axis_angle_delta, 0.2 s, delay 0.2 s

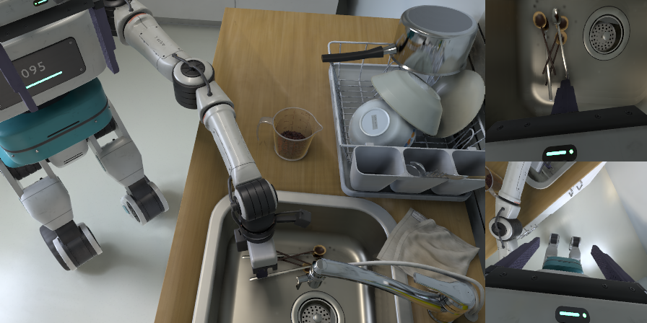R 372 21 426, 0 0 -100, 0 -100 0, 128. L 684 171 15, 13 0 -99, 86 -49 11, 0. Camera 917 -77 869, -46 38 -80, 63 78 1

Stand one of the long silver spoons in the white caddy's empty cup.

right position: 0.0 0.0 0.0
left position: -1.3 1.0 -0.1; rotation: 0.09 0.37 -0.92 8.1
